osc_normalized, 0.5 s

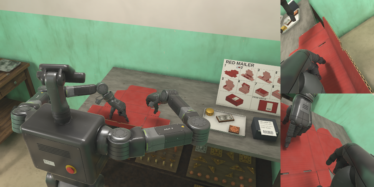R 523 -196 962, 13 14 -98, 58 79 19, 32, tips 15 14 125, 15 79 125, 7 44 74, -10 40 66, -22 39 60. L 475 -2 868, -6 0 -100, -4 100 0, 68, tips 15 10 124, 15 -104 124, 6 -44 75, -10 -40 66, -22 -39 60. Base. Camera -594 -537 1944, 75 28 -60, 33 -95 -3

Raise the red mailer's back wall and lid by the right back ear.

[0.595, -0.155, -0.245, 0.451, -0.269, 0.120, 0.33, 0.000, 0.000, 0.000, 0.000, 0.000, 0.000, 0.000, 0.000, 0.000, 0.000, 0.000, 0.000, 0.000, 0.000, 0.000, -0.167, 0.000, -0.085, -0.001, 0.096, 0.001, -0.44, 0.000, 0.000, 0.000, 0.000, 0.000, 0.000, 0.000, 0.000, 0.000, 0.000, 0.000, 0.000, 0.000, 0.000, 0.000, 0.000, 0.000, 0.000]
